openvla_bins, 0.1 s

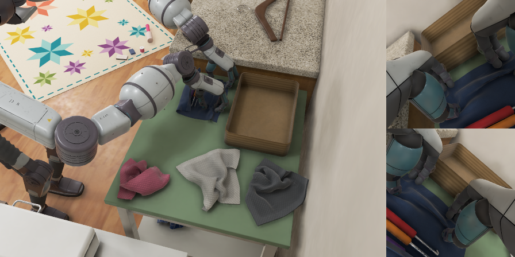R 68 -89 1471, 1 65 76, 100 4 -4, 26, tips 22 36 153, 30 81 154, 6 84 154. L 113 -189 1556, 0 65 76, -96 -20 18, 41, tips 22 -28 153, 30 -88 154, 6 -89 154. Camera 1079, -1 -65 -76

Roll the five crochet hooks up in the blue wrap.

128 128 128 128 128 128 84 128 127 128 128 129 128 128 126 128 129 129 128 128 128 128 32 129 120 126 128 133 126 129 131 127
